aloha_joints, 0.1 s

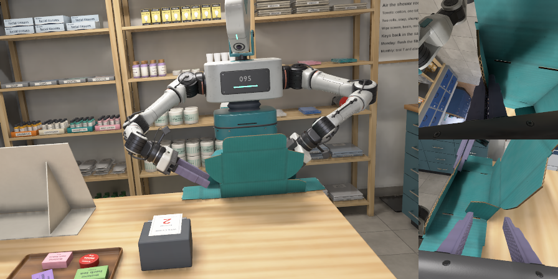R joints 49 46 -44 71 115 -81 100, 525 -191 70, 0 83 -56, 100 0 0, 58. L joints 76 44 -96 94 127 -56 -51, 405 45 32, -26 -69 -68, 94 -1 -35, 3. Torso joints 403. Base. Camera 1736 -170 497, -97 0 -23, 2 100 -7
[1.329, 0.762, -1.682, 1.645, 2.217, -0.983, -0.884, 0.02, 0.848, 0.808, -0.772, 1.245, 2.010, -1.407, 1.742, 0.46, 0.403, 0.000, 0.000, 0.000]

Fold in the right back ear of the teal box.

[1.303, 0.726, -1.668, 1.556, 2.280, -1.055, -0.893, 0.00, 0.848, 0.808, -0.772, 1.246, 2.010, -1.407, 1.743, 0.46, 0.403, 0.000, 0.000, 0.000]
